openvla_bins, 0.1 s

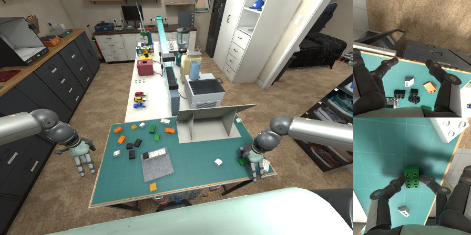R 379 243 663, 0 66 75, 31 72 -63, 29, tips 0 -25 145, 23 102 130, 0 22 147, -23 102 129. L -467 210 651, 0 65 76, -31 -73 62, 60, tips 0 40 145, 23 -102 129, 0 -38 146, -23 -102 129. Base. Camera 694, 0 -65 -76

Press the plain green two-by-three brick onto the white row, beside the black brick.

124 124 124 128 128 128 23 128 137 125 128 126 130 128 115 121 128 126 130 128 128 128 128 128 128 122 128 128 128 128 128 128 128 128 128 128 128 128 128 128 128
